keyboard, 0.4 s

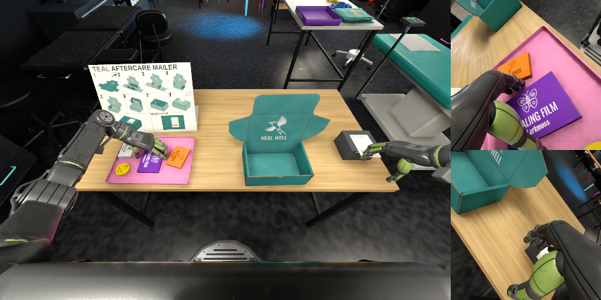R 500 487 278, 0 100 0, -42 0 91, 76, tips 15 1 124, 21 92 125, 4 92 126, -12 93 122, -27 93 108. L -320 610 401, 0 100 0, -100 0 2, 96, tips 15 14 122, 21 -108 123, 4 -108 125, -13 -108 121, -28 -106 101. Base. Head 0 54. Camera 1430, 0 81 58, 100 0 0

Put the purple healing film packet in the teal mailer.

R> x1 L> f4 x1 thumb 0 -7 2 index 0 5 2 middle 0 6 1 ring 0 5 1 little 1 5 3
